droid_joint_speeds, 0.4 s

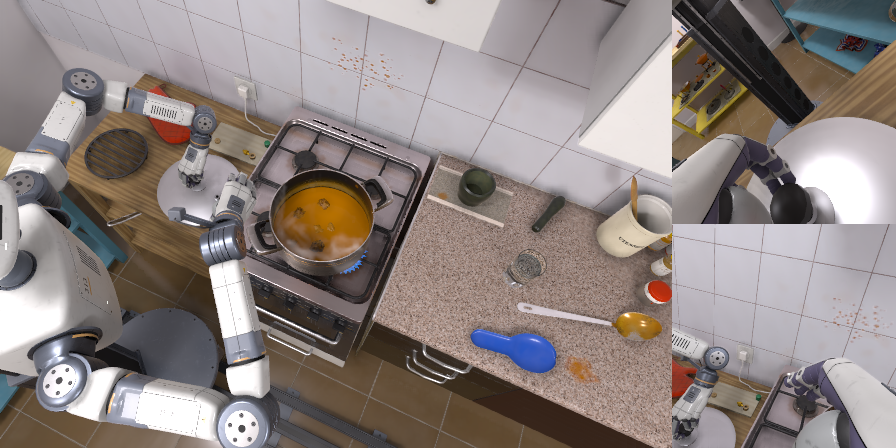R joints 94 41 -73 117 89 -48 49, 460 36 433, -14 53 -84, 75 61 26, 96, tips 15 -12 123, 21 106 124, 4 106 125, -13 107 122, -28 104 102. L joints 84 63 -110 85 120 -86 -131, 418 375 82, 0 0 -100, 83 56 0, 37, tips 15 -20 124, 24 -72 125, 6 -72 125, -10 -43 56, -22 -42 51. Torso joints 665. Base. Camera 427 -516 1326, 24 38 -89, 89 -46 5

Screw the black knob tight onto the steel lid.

[0.00, 0.00, 0.00, 0.00, 0.01, 0.00, -0.01, 0.00, 0.000, 0.000, 0.000, 0.000, 0.000, 0.000, 0.000, 0.000, 0.000, 0.000, 0.000, 0.000, 0.000, 0.000, 0.000, 0.00, -0.01, 0.01, 0.00, 0.00, -0.01, -0.01, 0.49, 0.000, 0.014, 0.001, -0.001, -0.014, 0.000, 0.000, -0.016, 0.001, 0.000, 0.001, 0.015, -0.001, 0.005, 0.013, 0.000, 0.000, 0.000, 0.000]
